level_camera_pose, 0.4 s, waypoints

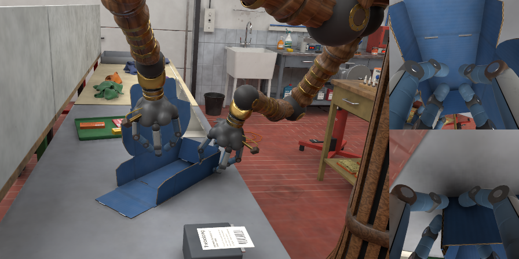R 100 530 1166, -29 94 18, -95 -26 -15, 36, tips 0 -26 173, 26 -3 174, 3 30 175, -32 -3 176. L -90 420 1039, 8 96 25, -99 10 -9, 29, tips 0 24 179, 25 0 180, 0 -25 179, -25 0 179. Base. Camera 558, 2 33 95, 100 -6 0
R525633542471594518405474485036t500500500i500500500m500500500r500500500 L477605510508596525401510491029t500500500i500500500m500500500r500500500 B500500500

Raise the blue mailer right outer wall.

R525633542471594518405474485016t500504498i486503492m496485492r519503490 L489604528506598520401508489018t500493500i492500500m500506500r506500500
